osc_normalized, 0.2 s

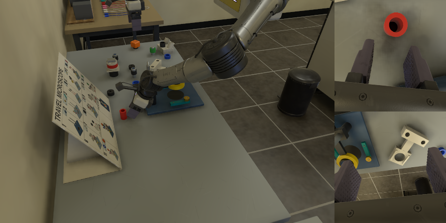R 489 -83 296, 0 0 -100, 0 -100 0, 94. L 571 209 43, 49 -17 -86, -34 -94 0, 44. Base. Camera 645 1016 694, -21 -74 -64, -96 27 -1

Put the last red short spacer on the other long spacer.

[0.000, 0.000, 0.000, 0.000, 0.000, 0.000, -1.00, 0.103, -0.040, -0.061, 0.000, 0.000, 0.000, 0.07, 0.000, 0.000, 0.000]
